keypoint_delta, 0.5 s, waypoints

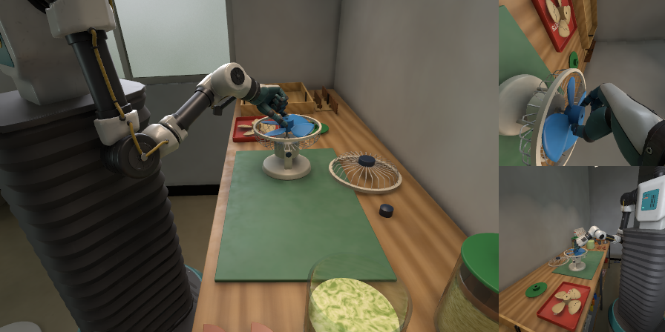R 93 312 825, 71 68 -17, 24 -1 97, 21, tips 16 22 124, 15 71 125, 7 45 62, -10 43 56, -22 42 51. Base. Camera 490, -3 49 87, 100 5 0

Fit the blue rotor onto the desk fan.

R500513500503499515496499486t502520495i502480495m500499501r500500500l501500500 B500500500
